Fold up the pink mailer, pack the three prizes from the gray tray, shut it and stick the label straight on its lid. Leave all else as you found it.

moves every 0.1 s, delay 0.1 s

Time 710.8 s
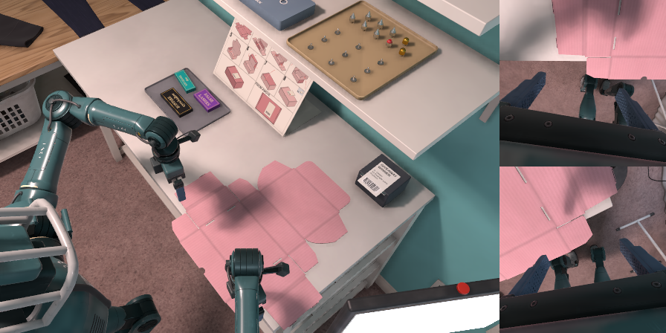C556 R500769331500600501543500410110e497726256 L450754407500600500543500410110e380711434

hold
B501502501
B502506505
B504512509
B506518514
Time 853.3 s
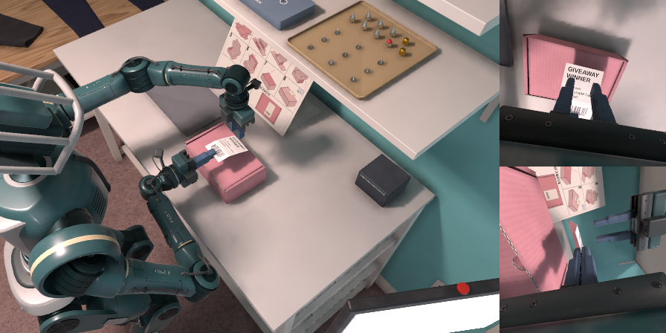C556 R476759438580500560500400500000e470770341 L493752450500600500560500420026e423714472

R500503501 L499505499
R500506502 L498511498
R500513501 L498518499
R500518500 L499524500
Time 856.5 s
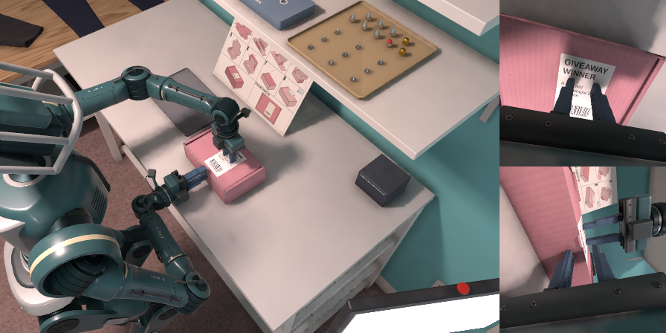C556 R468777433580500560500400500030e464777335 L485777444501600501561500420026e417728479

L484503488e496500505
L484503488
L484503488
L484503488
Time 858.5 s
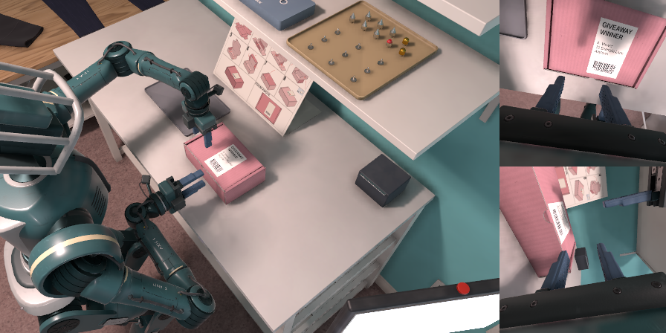C556 R468766420580500560500400500044e468774326 L467754446500600500560500420055e407715490

hold
hold
hold
hold
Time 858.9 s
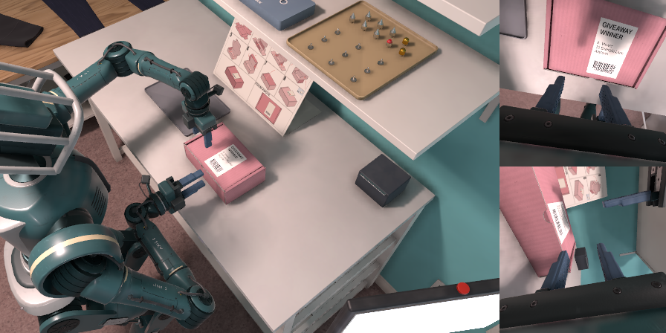C556 R468766420580500560500400500044e468774326 L467754446500600500560500420055e407715490

hold
hold
hold
hold
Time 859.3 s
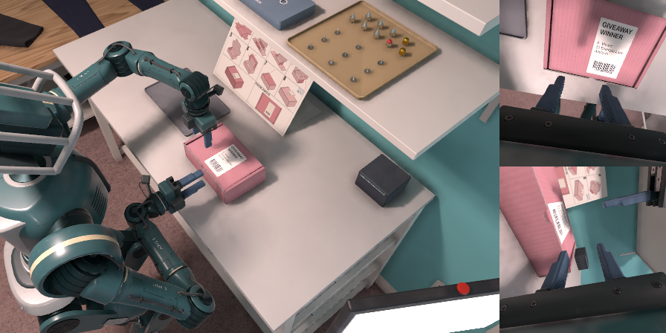C556 R468766420580500560500400500044e468774326 L467754446500600500560500420055e407715490

done
